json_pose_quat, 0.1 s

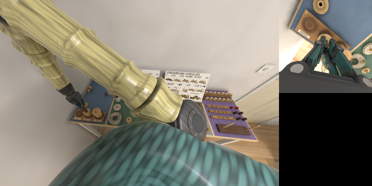R 727 -60 163, 1 0 -100, -58 -82 -1, 11. Base. Camera 97 -58 849, 38 -47 -79, -78 -63 0
{"arm": {"position": [0.727, -0.060, 0.163], "rotation": [0.003, -0.953, 0.302, -0.004], "gripper": 0.011}, "base": [0.000, 0.000, 0.000]}

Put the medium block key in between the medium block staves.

{"arm": {"position": [0.728, -0.061, 0.160], "rotation": [0.002, -0.954, 0.301, -0.004], "gripper": 0.007}}
